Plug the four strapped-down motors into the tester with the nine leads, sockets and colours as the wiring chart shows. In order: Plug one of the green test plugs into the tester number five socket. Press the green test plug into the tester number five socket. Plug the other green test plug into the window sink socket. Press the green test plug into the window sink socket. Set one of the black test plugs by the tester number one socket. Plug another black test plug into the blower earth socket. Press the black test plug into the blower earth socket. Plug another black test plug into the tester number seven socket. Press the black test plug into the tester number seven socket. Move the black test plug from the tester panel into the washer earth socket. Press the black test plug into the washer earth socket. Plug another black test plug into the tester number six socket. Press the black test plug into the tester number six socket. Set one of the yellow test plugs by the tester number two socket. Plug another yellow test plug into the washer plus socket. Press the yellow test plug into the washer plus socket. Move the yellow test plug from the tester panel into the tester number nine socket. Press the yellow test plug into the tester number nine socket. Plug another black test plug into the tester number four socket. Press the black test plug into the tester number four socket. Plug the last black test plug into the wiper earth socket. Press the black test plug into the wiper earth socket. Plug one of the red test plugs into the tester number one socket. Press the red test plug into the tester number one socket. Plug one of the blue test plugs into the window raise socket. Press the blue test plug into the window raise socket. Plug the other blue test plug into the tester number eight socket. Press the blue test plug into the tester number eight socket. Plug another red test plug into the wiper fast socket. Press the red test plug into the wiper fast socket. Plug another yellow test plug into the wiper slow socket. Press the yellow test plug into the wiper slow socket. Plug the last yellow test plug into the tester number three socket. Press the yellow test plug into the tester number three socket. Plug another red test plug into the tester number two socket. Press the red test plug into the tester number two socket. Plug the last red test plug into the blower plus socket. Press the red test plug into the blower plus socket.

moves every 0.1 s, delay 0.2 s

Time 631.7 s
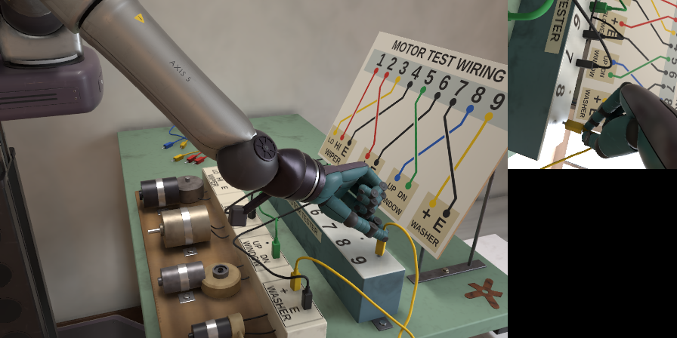C526 R545592387575559470537499593000t513538624i516554626m506544570r490540562l479540556e437496386

R499512499
R499512499m500500497r500501497l500501498
R499510499
Rm500500497r500501498l500501498
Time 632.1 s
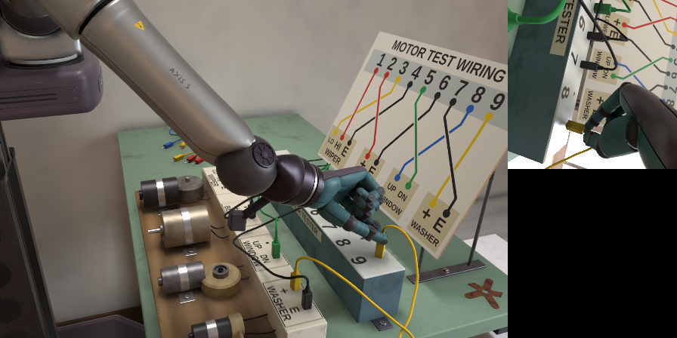C526 R545594388576558471537499593000t512539624i516554626m506544566r490540559l479540553e437498386

hold
hold
Rt505517494m500501499r500501499l500501499
hold
R499507499t505515495i503482493m500501500r500501500l500500501
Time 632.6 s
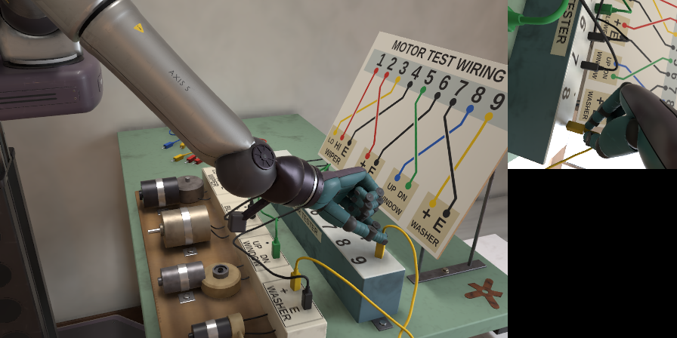C526 R545594388576558471537499593000t512539624i516554626m506545563r490542556l478542551e437498386

R499503500t504506498i501493497m500500502r500499502l501498502
R499501500t504495500i500505499m500499507r500499505l501498507
R499499500t503492500i499509499m500499506r500499508l500499504
R499498501t503491501i499509499r500499507l500499503
Ri499508500m500500502l500500502
Rt500498500i499503500m500500502
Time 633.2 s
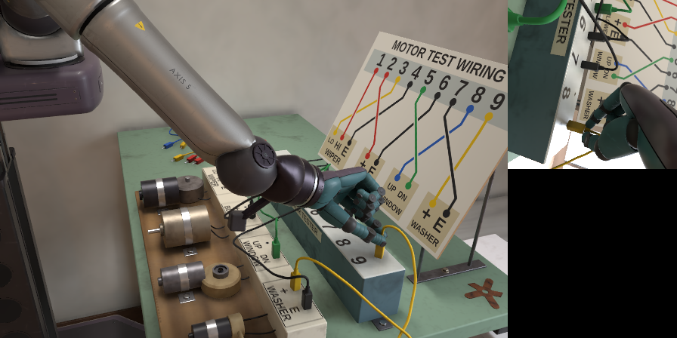C526 R545594387575559470537500593003t515534624i516560625m506544569r490541563l478540556e437497386

R498498501m500500502r500500501
R491493504i500499500m500500502l500500502
R479483509m500500502
R471470516501499502500m500500502
